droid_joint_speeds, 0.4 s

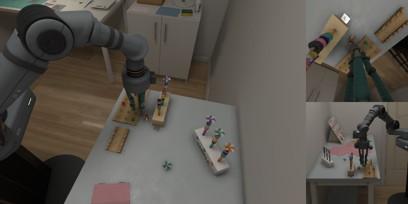R joints 47 -74 48 79 -17 63 39, 560 87 53, -1 0 -100, -48 -88 0, 26. Torso joints 693. Base. Camera 536 -385 647, 12 63 -77, 99 -17 1

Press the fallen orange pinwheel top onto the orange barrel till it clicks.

[0.00, 0.00, -0.01, 0.00, 0.00, 0.01, 0.00, 0.80, 0.000, 0.000, 0.000, 0.000]
